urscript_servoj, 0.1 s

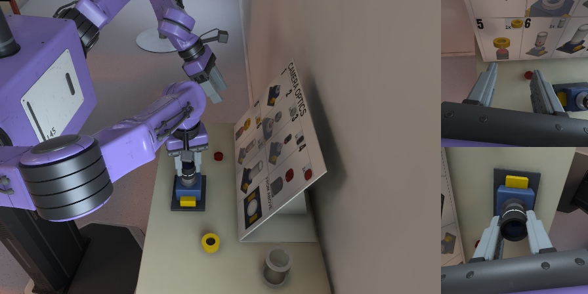R joints 113 17 68 106 84 83 123, 413 6 106, 0 0 -100, -91 -41 0, 35. L joints 135 68 55 137 54 81 41, 462 214 195, 53 -4 -85, -9 -100 -1, 50. Torso joints 703. Camera 555 -558 749, -8 71 -70, 99 13 3
servoj([1.9638, 0.2979, 1.1844, 1.8446, 1.4604, 1.4565, 2.1511]) # right
rq_move(159) # right
servoj([2.3536, 1.1922, 0.9588, 2.3858, 0.9416, 1.4179, 0.7172]) # left
rq_move(120) # left
set_torso([0.703])

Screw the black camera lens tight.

servoj([1.9633, 0.2975, 1.1844, 1.8438, 1.4603, 1.4567, 2.1594]) # right
rq_move(110) # right
rq_move(112) # left
